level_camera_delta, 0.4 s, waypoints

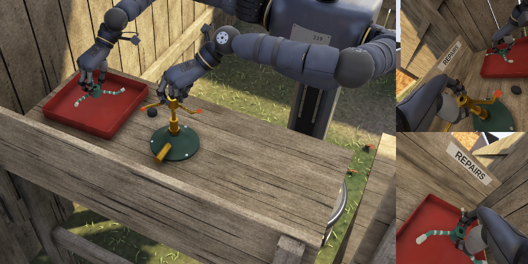R -323 903 1094, -12 98 -17, -58 -21 -79, 25, tips 14 26 124, 24 66 126, 6 65 125, -10 43 56, -22 42 51. L -64 802 926, -20 98 -6, 93 21 29, 26, tips 15 -25 124, 24 -66 125, 6 -66 125, -10 -43 56, -22 -41 51. Camera 980, 0 71 70, 100 -1 0

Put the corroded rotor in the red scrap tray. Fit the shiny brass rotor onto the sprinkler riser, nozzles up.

R497507500499500496485t503519495i498488497m500495499r500500500l501500501 L501502500499500504485t501482495i499507498m500509497r500501500l500500500
